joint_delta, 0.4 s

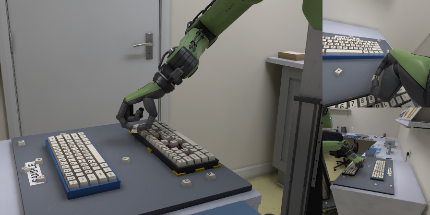R joints -31 51 124 -70 102, 360 -403 51, 26 7 -96, 48 -87 7, 4, tips 18 32 107, 18 59 109, 7 44 68, -10 41 61. Torso joints 790. Base. Camera 994 187 364, -75 -60 -28, -62 78 1

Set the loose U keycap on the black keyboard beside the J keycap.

R414522560595416496t500503498i501496498m500500500r500500501 B500500500
